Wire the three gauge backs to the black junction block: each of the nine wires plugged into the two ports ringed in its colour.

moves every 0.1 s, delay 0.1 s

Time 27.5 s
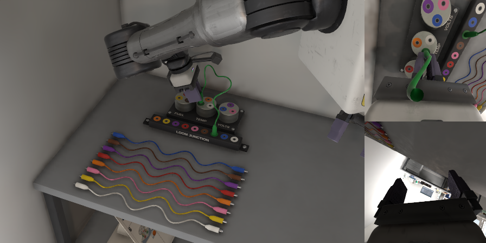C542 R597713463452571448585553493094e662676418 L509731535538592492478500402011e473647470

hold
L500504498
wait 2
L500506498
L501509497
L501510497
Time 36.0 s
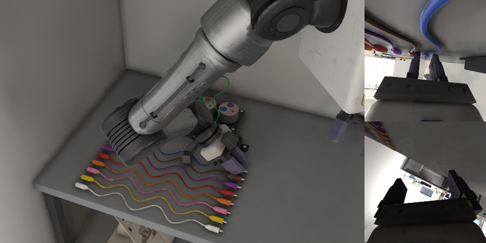C542 R597713463452571448585553493094e662676418 L537743477567569473538500593024e475666429

L500500500500500500476
hold
hold
hold
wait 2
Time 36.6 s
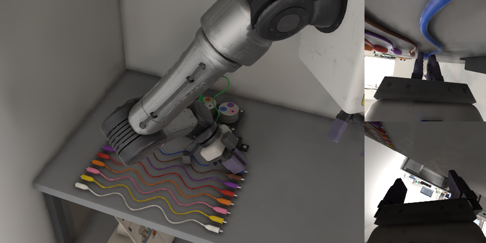C542 R597713463452571448585553493094e662676418 L537743477567569473538500593012e475666429

hold
hold
L500495500
L500490501501501501500
L500484502503505505500
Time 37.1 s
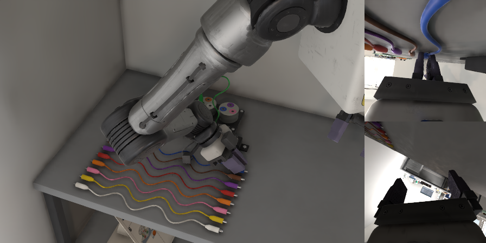C542 R597713463452571448585553493094e662676418 L537742477567569473538500593011e475666429

L501479503505509510500
L500477505507513514500e487487513
L499477506509516516500
L498478509511517517500
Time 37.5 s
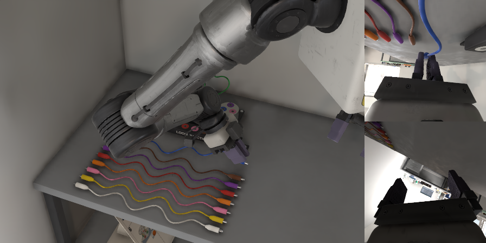C542 R597713463452571448585553493094e662676418 L537734478554579471548499588011e470662431

L497480511512517517500
L496483513513517516500
L495486515514517515500
L494490516515517514500
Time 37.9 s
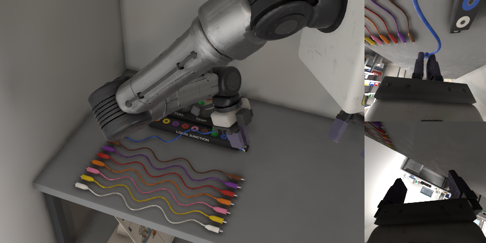C542 R597713463452571448585553493094e662676418 L536726483527593476569499573011e468658438

L494492516516517513500
L493495517517517512500
L493497517518517511500
L493500516518517510500
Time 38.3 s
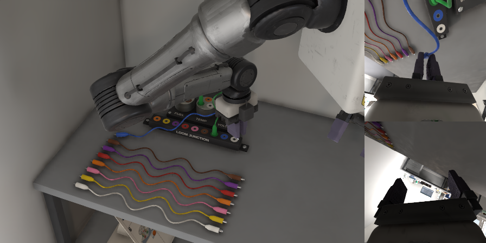C542 R597713463452571448585553493094e662676418 L533722489504600495585499553011e468657443

L493503516519517509500e496496501
L493506517518517507500
L493508518517517506500
L493513518513515504500
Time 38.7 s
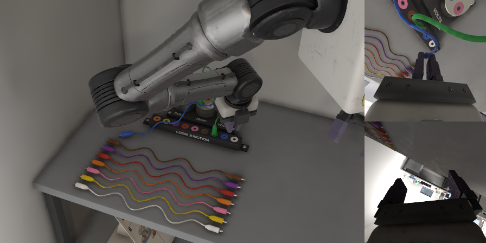C542 R597713463452571448585553493094e662676418 L530723497493597523595499530011e467656444

L494517517509511502500
L496519513504506500500
L498519507501502500500
L500515503
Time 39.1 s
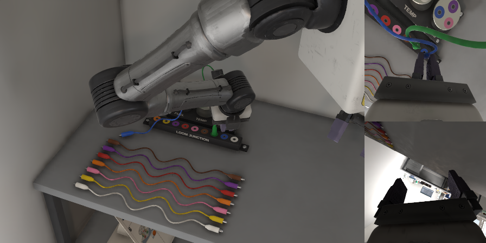C542 R597713463452571448585553493094e662676418 L528730504495593537599500514011e468656444

L500509501
L500504500
hold
L500500500
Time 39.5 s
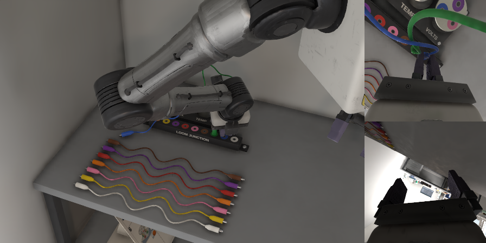C542 R597713463452571448585553493094e662676418 L528734504495593537599500514011e469658444

hold
hold
L500502500
L499504500
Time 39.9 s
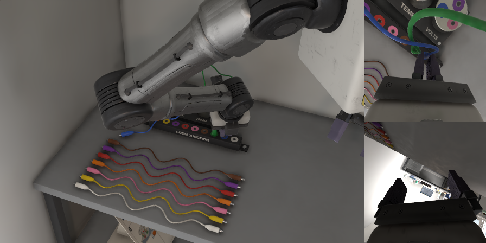C542 R597713463452571448585553493094e662676418 L528734504495593537599500514011e469658444

L499506499
L500506499
L500505497
L500504495
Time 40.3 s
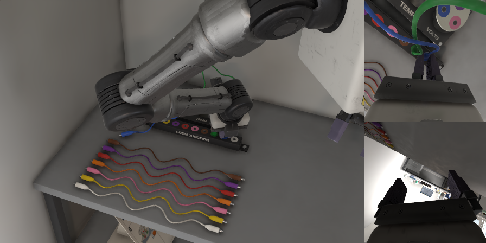C542 R597713463452571448585553493094e662676418 L527736504495593537599500514011e470659443

L500504492
L501504490e498499499
L501504488
L501504489
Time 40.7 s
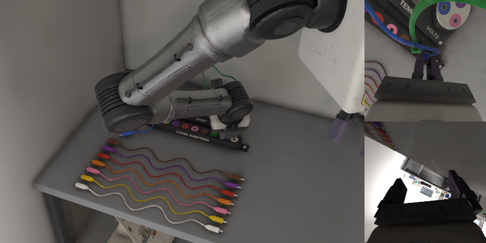C542 R597713464452571448585553493094e662676418 L528736503495592538599500514011e470659443

L500505492
L499504497
hold
L499504499499500500500
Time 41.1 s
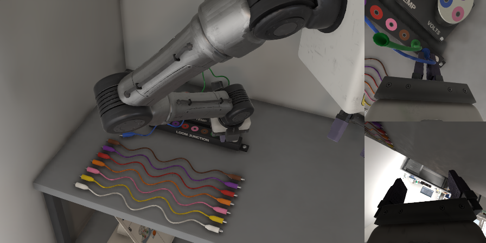C542 R597713463452571448585553493094e662676418 L528737501495592538599500514011e469659442

hold
hold
hold
L499505498
L499507498
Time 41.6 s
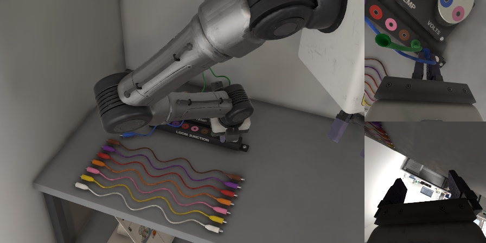C542 R597713463452571448585553493094e662676418 L528737501495592538599499513011e469659442

L498509498
L498509497
hold
hold
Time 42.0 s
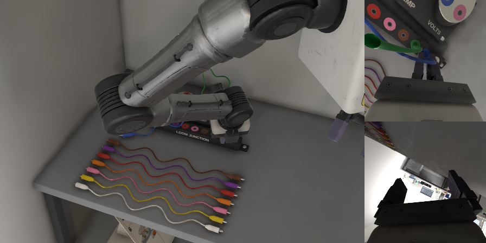C542 R597713463452571448585553493094e662676418 L528738501496592538599499513011e470659442

hold
L498507497
L498509496
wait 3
L499505498
L500501499497500501510
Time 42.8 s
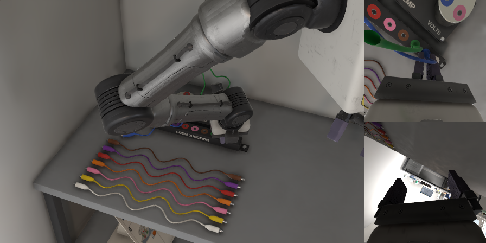C542 R597713464452571448585553493094e662676418 L528738501496592539599499513011e470659441

L500501500498500501506
L500501500499500500500
L500500500
hold
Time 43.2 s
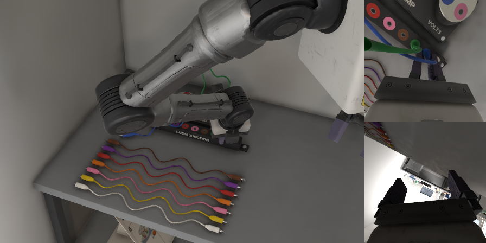C542 R597713463452571448585553493094e662676418 L528739501495593537599500513017e470659442

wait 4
L500496498
L500490496
L499483492499501500500
L497478489497504500514
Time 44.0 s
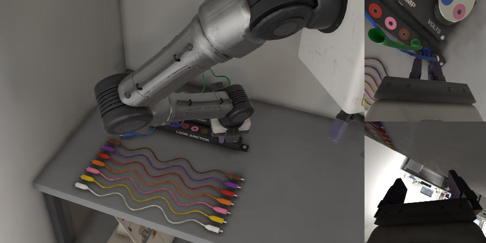C542 R597713463452571448585553493094e662676418 L528736501495593537599500513017e469659442

L490477486492510500500
L481478484488515500500e474469504
L471482487485519500500
L465485492483522501500
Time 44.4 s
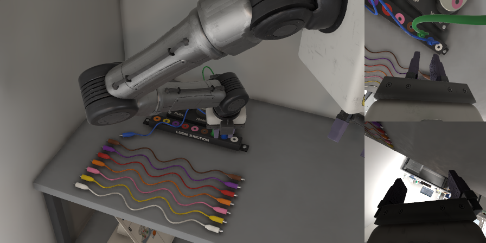C542 R597713463452571448585553493094e662676418 L524727495499596528600501500030e461650441

L461489498482523503500
L459492502482523505500
L458495506482523506500
L459497508483523507500
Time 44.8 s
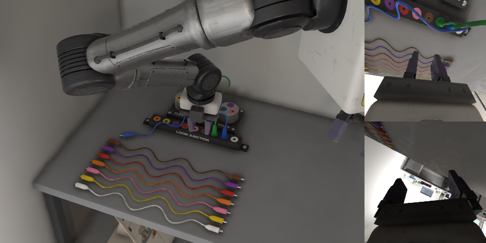C542 R597713463452571448585553493094e662676418 L508722493500600503595501468031e453637445

L460498511484524509500
L460500512485524510500
L460501513486523511500
L461503513487523512500e508495525
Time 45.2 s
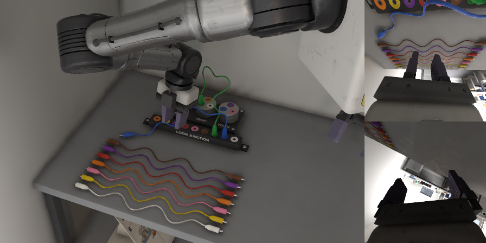C542 R597713463452571448585553493094e662676418 L491721498485597482578500438031e453631454

L462505514488523514500
L463507515490523515500
L465510514491523516500
L467513514492523516500
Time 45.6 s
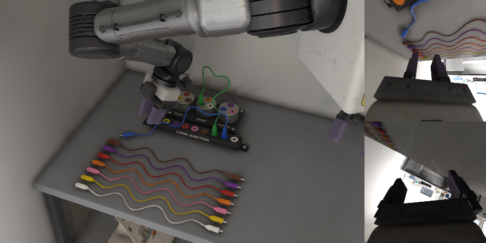C542 R597713463452571448585553493094e662676418 L475723504460588475554500416031e457630463

L470517513494523516500
L475520510496522516500
L483518506497517513500
L491513504498511508500
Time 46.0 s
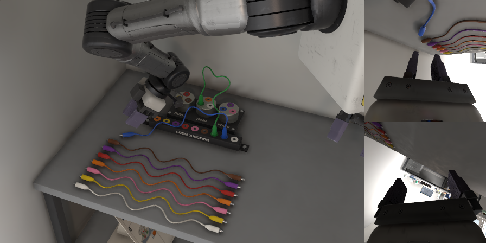C542 R597713463452571448585553493094e662676418 L462729509434574484524500403031e463634470

L496507502500506504500
hold
hold
hold
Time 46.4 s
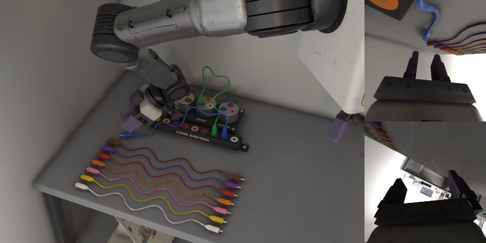C542 R597713463452571448585553493094e662676418 L459733510427568490513500401031e466637471

L499504501500500499493
L499508502
L499513503500501499500
L499517504500502499500
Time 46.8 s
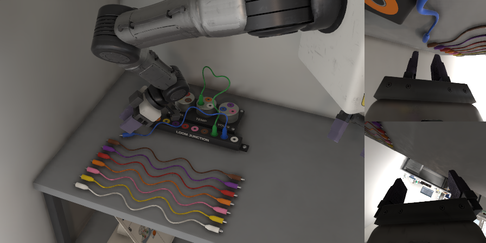C542 R597713463452571448585553493094e662676418 L459735510428569490513500401031e467638471

L498517503
L499515501e510508504
L500510501
L500506501
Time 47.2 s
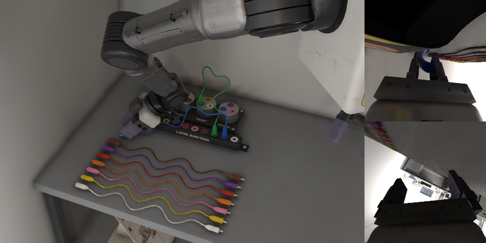C542 R597713463452571448585553493094e662676418 L458741511428569491512500401024e471643473

L500503500
hold
hold
L500500500500500500476
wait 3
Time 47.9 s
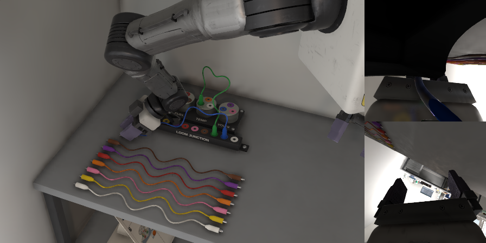C542 R597713463452571448585553493094e662676418 L458743512428569492512500401024e473644473

hold
hold
hold
hold
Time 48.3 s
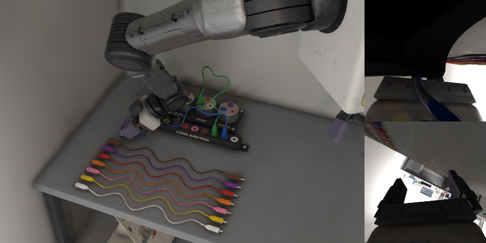C542 R597713463452571448585553493094e662676418 L458743512428569492512500401011e473644473

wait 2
L500495500500500499500
L501488500500501498500
L503477500501502493500
L508466499501503487500
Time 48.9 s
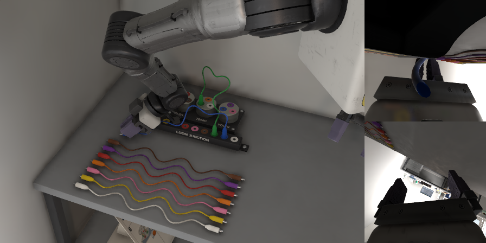C542 R597713463452571448585553493094e662676418 L458741512429570492511500401011e471642473

L511458499501505481500
L514453500502506477500e462456474
L516452500501507475500e467457472
L517452501500507474500e473462472
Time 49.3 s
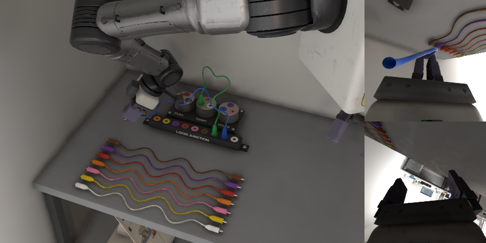C542 R597713463452571448585553493094e662676418 L463725511448585498504500400011e456626464

L518454503500507474500e479468474
L519455504499507474500
L521456506498507474500
L523458508498507474500
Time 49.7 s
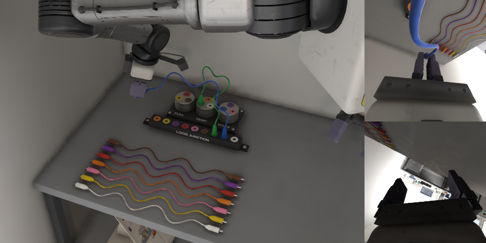C542 R597713463452571448585553493094e662676418 L470705512482598501494499400011e446612453

L526461510498507474500
L528464511497507475500
L532470514496507478500
L538477517496508482500e506499519
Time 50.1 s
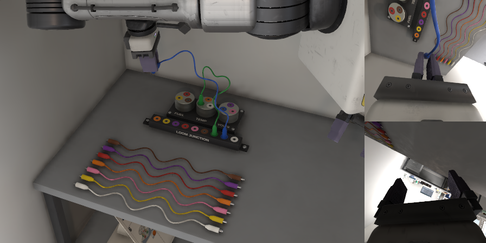C542 R597713463452571448585553493094e662676418 L481688515518598497483500401011e444607449

L545488519497509488500e511502530
L549500521499509494500
L550517519500508498500
L547530516500507499500
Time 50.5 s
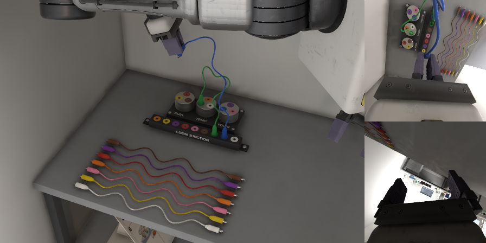C542 R597713463452571448585553493094e662676418 L499683523535593489471500404011e448608461

L542541511500506500500e526524534
L536548508500504500500
L531553504501502500500
L527555501
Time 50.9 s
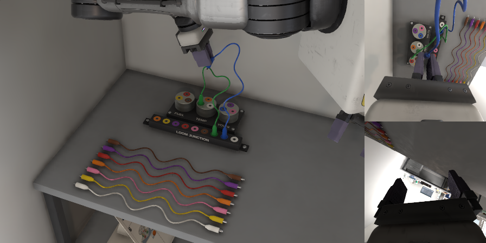C542 R597713463452571448585552493094e662676418 L517698528535593485463499407011e459618475

L522553498e525531512
L516548497e523527509
L510537498
L505527498
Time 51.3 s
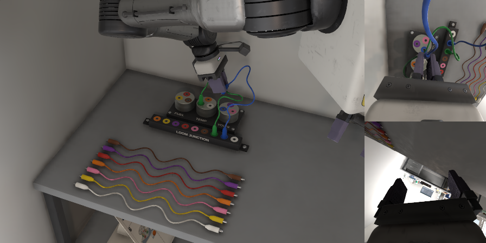C542 R597713463452571448585552493094e662676418 L527720528535593486462500407011e470632480

L501517500
L499510500
L499504500
hold
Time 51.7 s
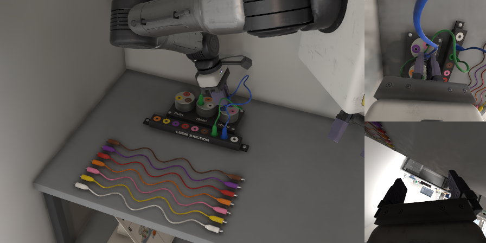C542 R597713463452571448585553493094e662676418 L528729528535593486462500407011e474637481

L500500500
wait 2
L500502499
L500505499
L500506499
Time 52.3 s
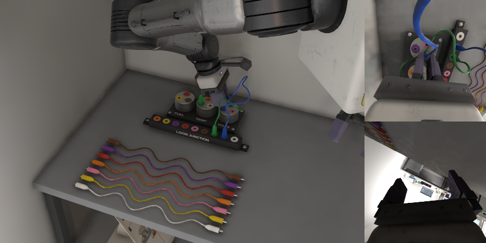C542 R597713463452571448585553493094e662676418 L528730527535593486462500407011e474637480

L500505499
L498505499
L497505499
L494504500
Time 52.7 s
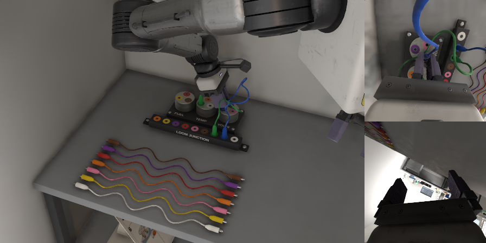C542 R597713463452571448585553493094e662676418 L528731527536592486462501407011e475639480

L492504501
L489504502500500502500
L489504503
L493505501
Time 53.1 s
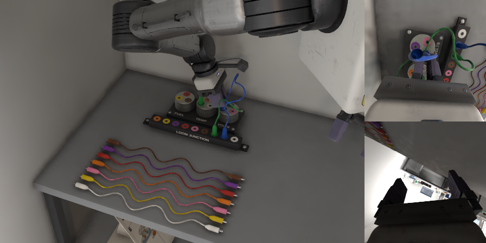C542 R597713463452571448585553493094e662676418 L526731528536592486462500408011e475639480

L498505498
hold
hold
hold
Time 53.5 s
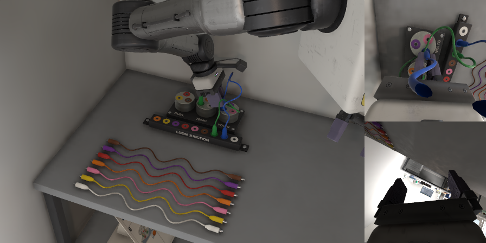C542 R597713463452571448585553493094e662676418 L525731529535593486462500407011e475639480

L500507497
L500509497
L501510496
L501511496
L501511496
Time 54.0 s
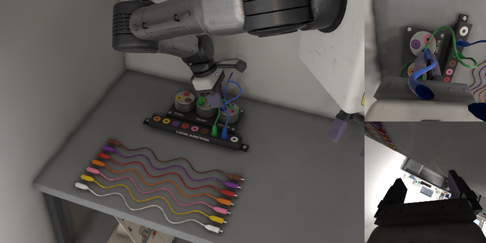C542 R597713464452571448585553493094e662676418 L525732529535592486462500408011e475639480

hold
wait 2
L502508495
L503509494
hold
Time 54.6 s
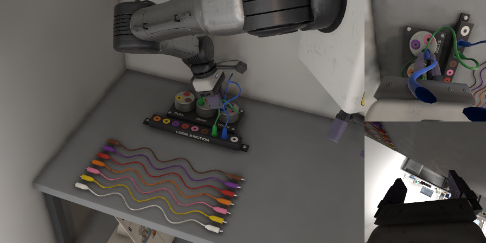C542 R597713464452571448585553493094e662676418 L525733529535593486462500408011e475640480

hold
hold
L502505497
L500501500499500500510
L500500500500500500506
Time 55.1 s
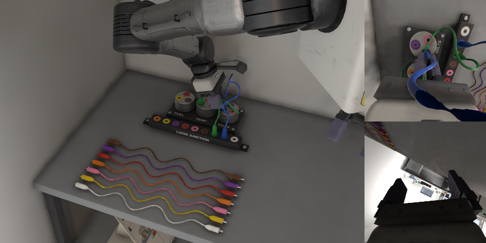C542 R597713464452571448585553493094e662676418 L525733528535593486462500407011e475640480

hold
hold
L500500501
hold
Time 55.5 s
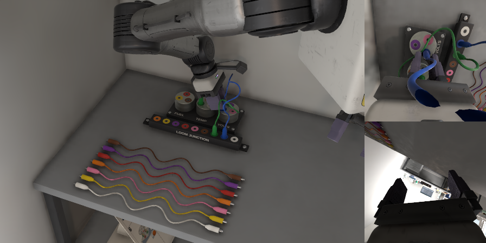C542 R597713463452571448585553493094e662676418 L525733528535593486462500407021e475640480

hold
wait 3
L499496500
L496491501
L492481503e490485502
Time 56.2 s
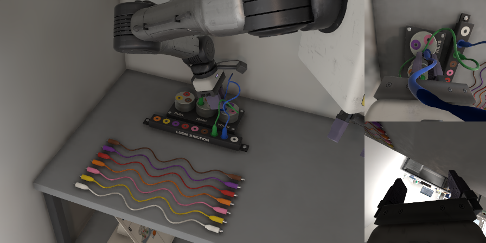C542 R597713463452571448585553493094e662676418 L525732529535593486462500407017e475639480

L490473504
L486464506
L484458507
L482453507499500500500
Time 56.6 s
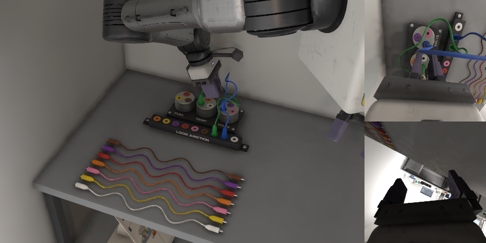C542 R597713463452571448585553493094e662676418 L521722530535593486462501407017e469632479

L483453506499499500514e481471494
L485457502500494500500e481472492
L489463497500488500500
L493471489499481500500
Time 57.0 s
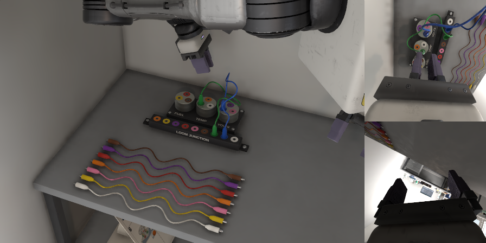C542 R597713463452571448585553493094e662676418 L514702533535593488465500406017e461620477

L498477482499476500500
L502483477500473499500
L504489474500472499500
L506494471500472500500
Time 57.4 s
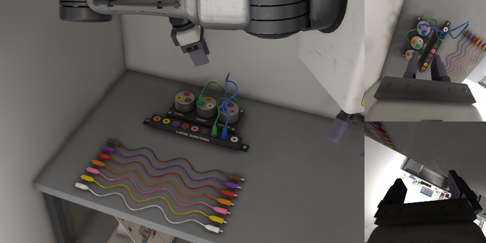C542 R597713463452571448585553493094e662676418 L513692526537593499497500400031e452614466

L508496470500472500500
L509499470499472500500
L509501470498472501500e494504480
L509503471496473504500e497506487
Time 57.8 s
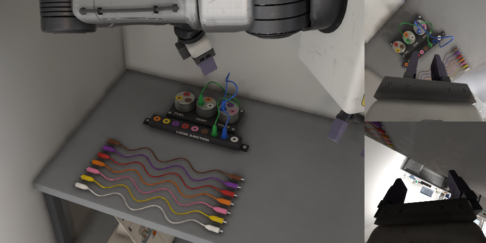C542 R597713463452571448585553493094e662676418 L515690514534593514537500407031e447613454

L509505473494473507500e501510495
L509506475493474508500e504513501
L509507475491475509500
L509509475489475509500
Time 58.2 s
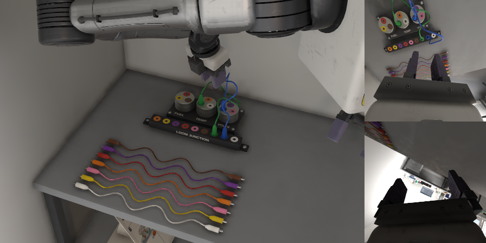C542 R597713463452571448585553493094e662676418 L519691502520596518570499428031e447617451

L510510477489475508500
L509512478488475506500
L509513478487475505500
L509514479487475504500
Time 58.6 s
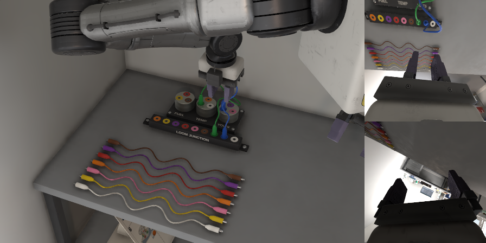C542 R597713463452571448585552493094e662676418 L523695492504600506591499458031e451624455

L509515481487476503500
L508516482486476502500e509514505
L508517484486475501500e508513503
L509518485487475499500
